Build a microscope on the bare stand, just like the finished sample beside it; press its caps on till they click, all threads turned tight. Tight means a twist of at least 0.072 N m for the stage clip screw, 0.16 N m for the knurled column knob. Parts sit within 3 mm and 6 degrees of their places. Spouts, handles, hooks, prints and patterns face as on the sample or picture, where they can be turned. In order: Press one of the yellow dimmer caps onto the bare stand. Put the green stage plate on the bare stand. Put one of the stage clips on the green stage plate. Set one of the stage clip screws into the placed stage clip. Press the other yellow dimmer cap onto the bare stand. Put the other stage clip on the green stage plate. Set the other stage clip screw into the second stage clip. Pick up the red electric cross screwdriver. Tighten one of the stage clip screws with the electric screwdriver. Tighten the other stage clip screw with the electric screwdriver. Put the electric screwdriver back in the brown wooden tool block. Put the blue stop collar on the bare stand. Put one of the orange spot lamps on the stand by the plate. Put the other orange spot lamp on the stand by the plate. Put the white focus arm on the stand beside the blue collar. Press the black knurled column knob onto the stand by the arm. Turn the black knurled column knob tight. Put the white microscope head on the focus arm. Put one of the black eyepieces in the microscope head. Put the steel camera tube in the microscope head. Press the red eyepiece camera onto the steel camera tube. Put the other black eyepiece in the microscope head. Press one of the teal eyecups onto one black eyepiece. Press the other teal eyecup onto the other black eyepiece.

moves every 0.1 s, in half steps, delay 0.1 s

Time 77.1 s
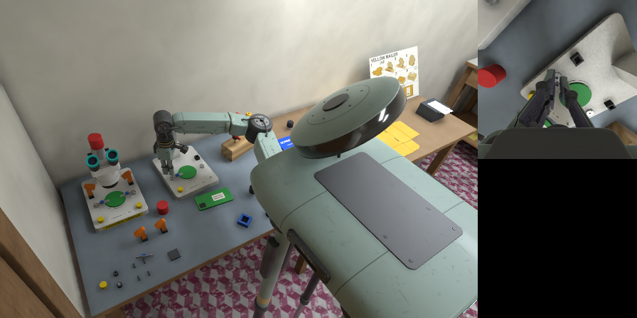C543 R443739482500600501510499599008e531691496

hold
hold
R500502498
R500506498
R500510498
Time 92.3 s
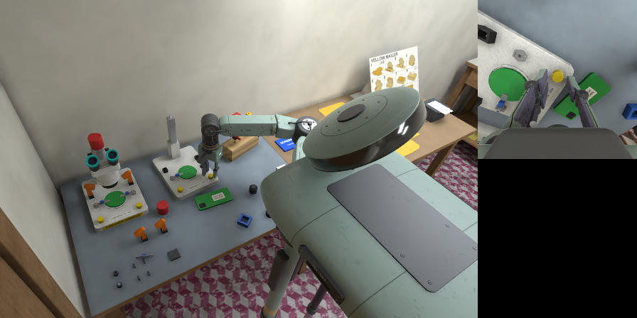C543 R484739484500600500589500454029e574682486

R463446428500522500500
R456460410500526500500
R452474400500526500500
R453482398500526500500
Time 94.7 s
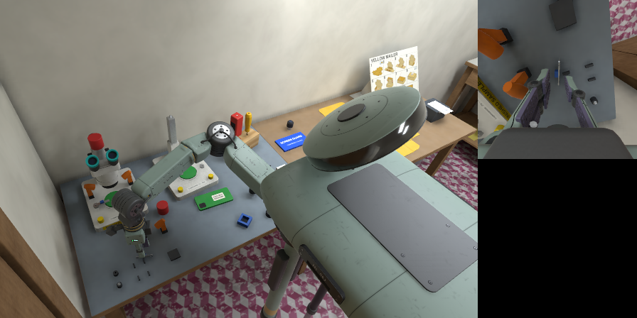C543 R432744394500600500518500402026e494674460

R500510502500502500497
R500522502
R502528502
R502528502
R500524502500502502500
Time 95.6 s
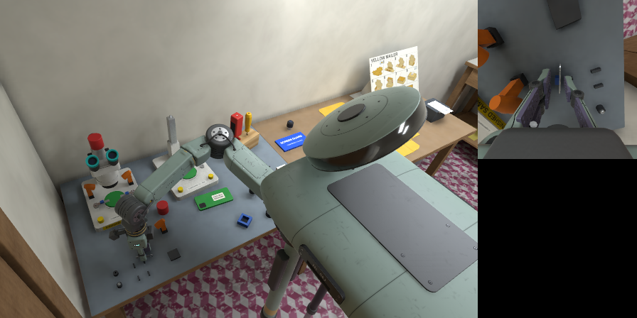C543 R433751395500600500516500401023e494678461

R500500500500500500486
hold
hold
hold
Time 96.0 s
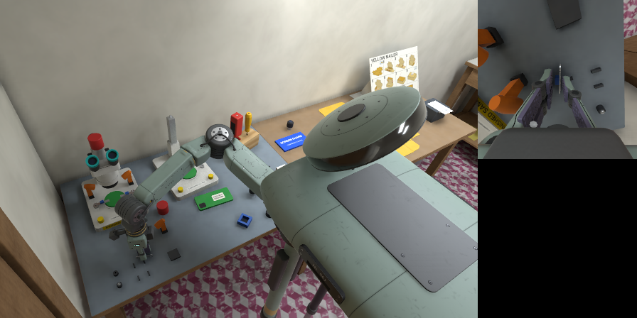C543 R433751395500600500516500401013e494678461

hold
hold
R500500500500500500497
R500502500
hold
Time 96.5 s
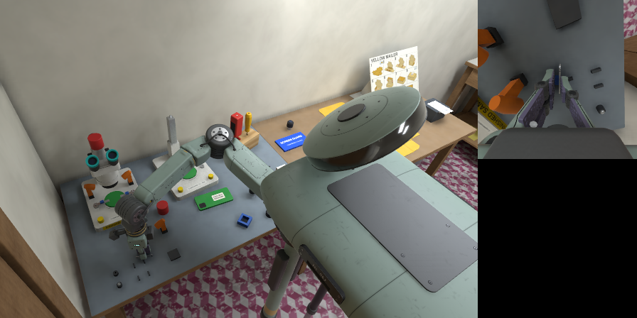C543 R433751395500600500516500401010e494678461

hold
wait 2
R506494504
R514486509
R529482517500498500500
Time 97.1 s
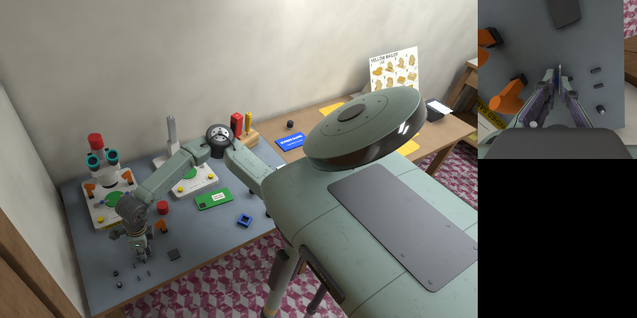C543 R433751395500600500516500401009e494677461

R547486526498494500500
R560492537498488498500
R568496543500482498500
R570498545500478500500
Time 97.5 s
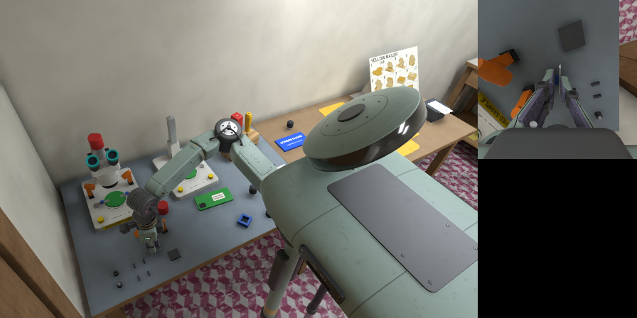C543 R443748402500600500522500402009e505675470

R570498545500476500500
R570500547500478498500
R568502545500478498500
R568502547500478498500
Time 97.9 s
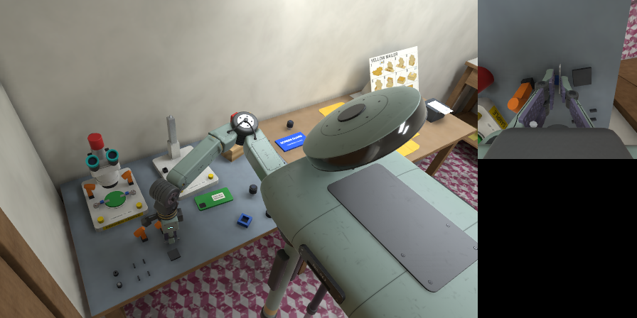C543 R456748410499600500536500407009e517674477

R568502545500480498500e579510532
R556506539500484498500
R543510530500490498500
R527516519
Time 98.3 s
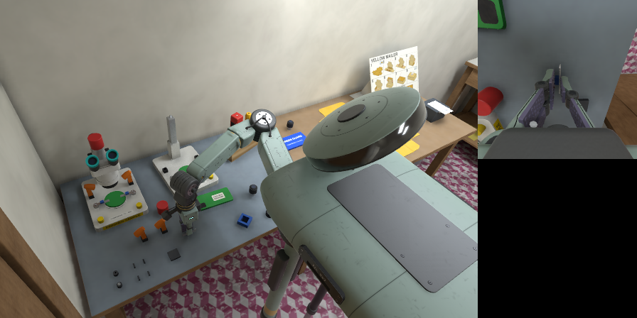C543 R470748419500600500549500413009e533676483

R516518511
R508512504
hold
hold
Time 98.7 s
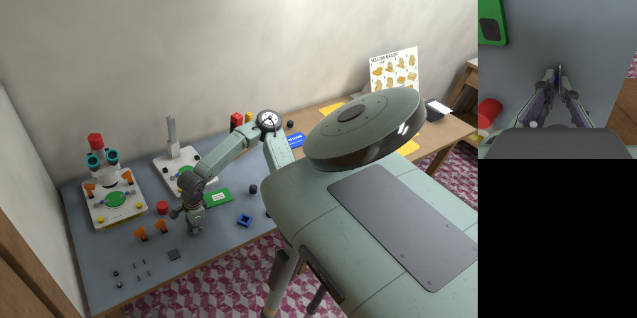C543 R474751422500600499550499414009e537677485

hold
R500502500500500500521
hold
hold
hold
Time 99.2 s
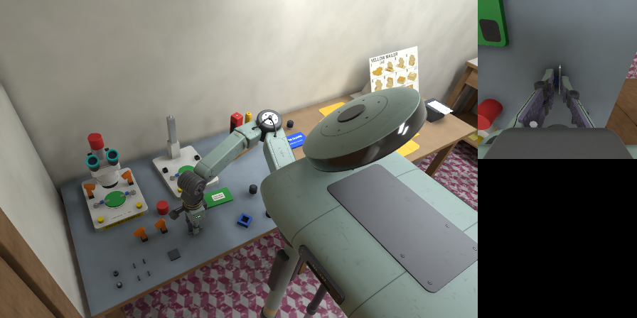C543 R474752422500600500550499414015e538677485

hold
hold
R500500498
R502502494502500500500
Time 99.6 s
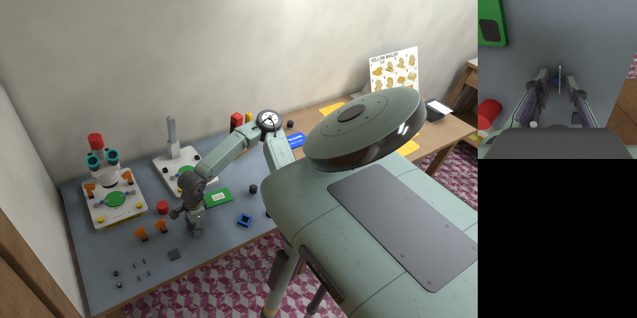C543 R474752422500600500550499414031e538677485

R506502490
R506502490
R504500492
R504498492
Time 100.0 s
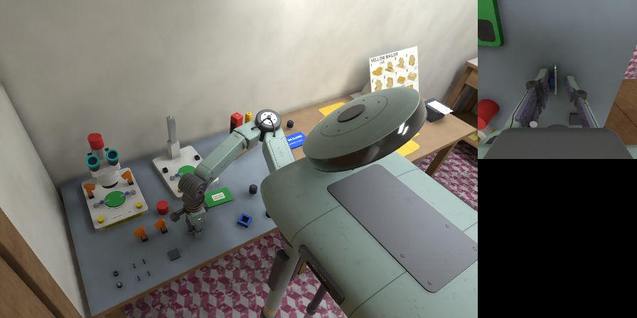C543 R475752420500600500550500414031e536677485

R504496492
R502494494
R502494496
R502496494
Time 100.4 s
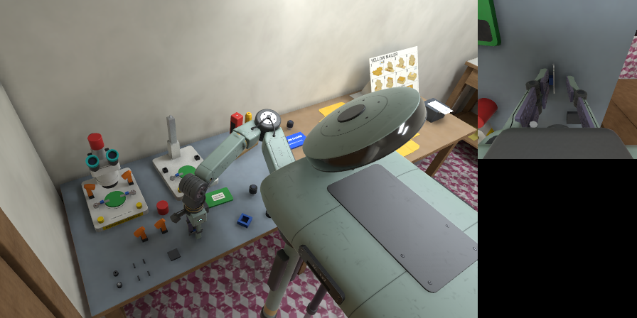C543 R476751419500600500550500414030e536676484

R504498494
R504498492
R504500494
R502500494
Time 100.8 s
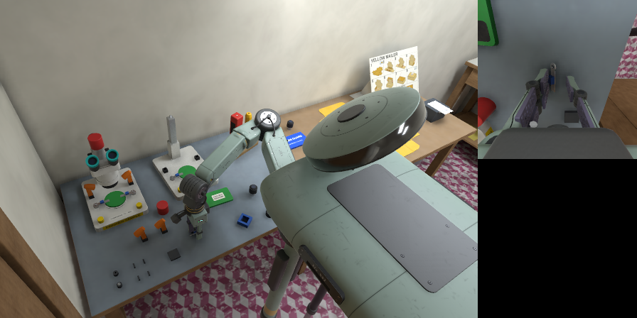C543 R476750418500600500550500414031e536676484

R502496496
R500490500
R498486506
R493482512
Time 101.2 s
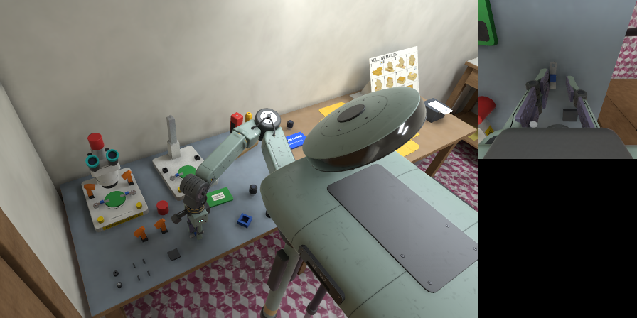C543 R477749417500600500550500414031e536675484

R494484510
hold
hold
hold
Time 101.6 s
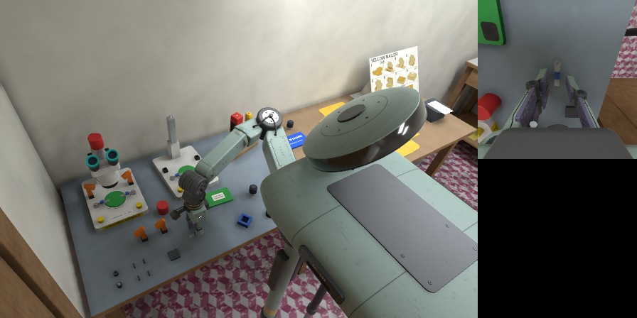C543 R476747419500600500550500414031e537674484

R500512502500502500500
R500524502500504500500
R500528500
R500522500500502502470
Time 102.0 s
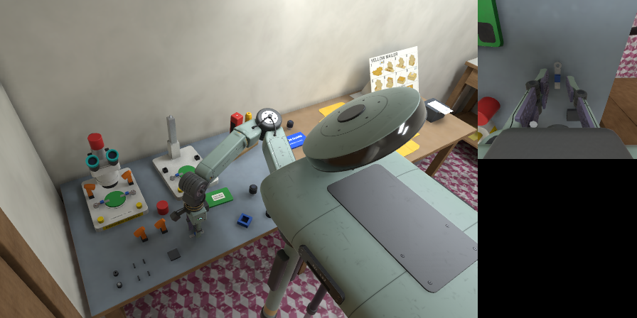C543 R476750419500600500549500413031e537675484

R500514500
R500506500
hold
hold
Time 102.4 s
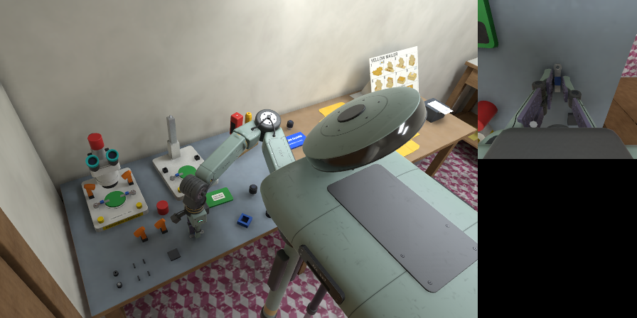C543 R476752419500600500548500412011e536677485

hold
R500482502
R500460506
R497438522500498500500
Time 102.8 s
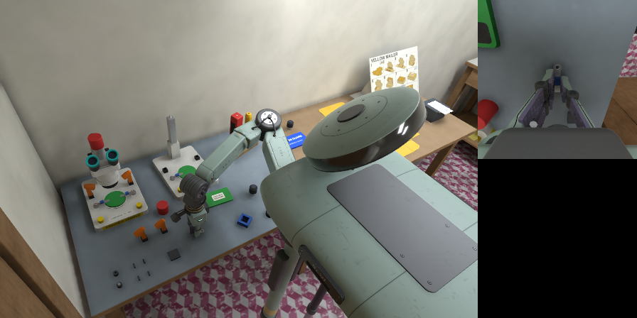C543 R476750419499600500548500412010e537676484

R496428544
R495432570500496498500
R494446590
R491460602500496500500
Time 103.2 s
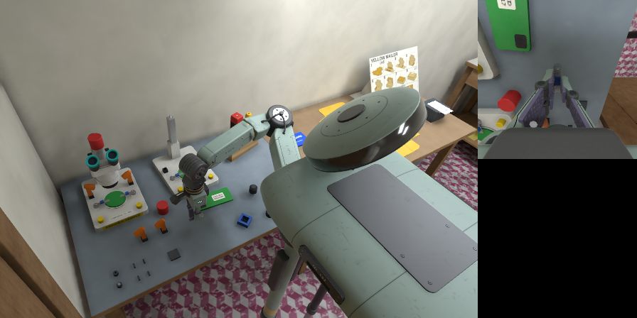C543 R475736430500600500550500413010e545671485

R491470606
R491478606502496500500
R491480608
R491484610502496500500
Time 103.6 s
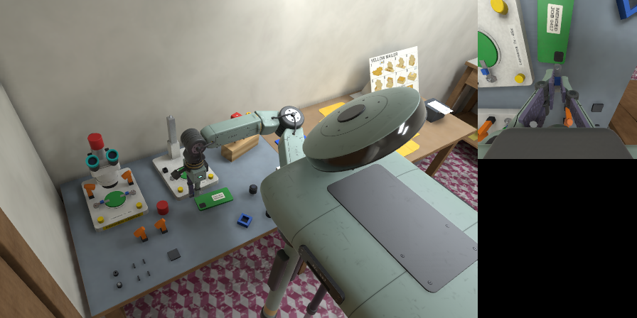C543 R473730451500600500552500415010e556673486

R493488612
R493494612502496500500
R491498612
R491506610502496500500
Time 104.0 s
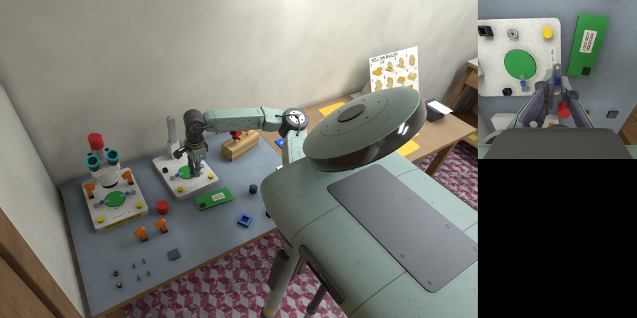C543 R471728474500600500554500416010e560675486

R491518606
R492538592502496500500
R493552572
R494554542
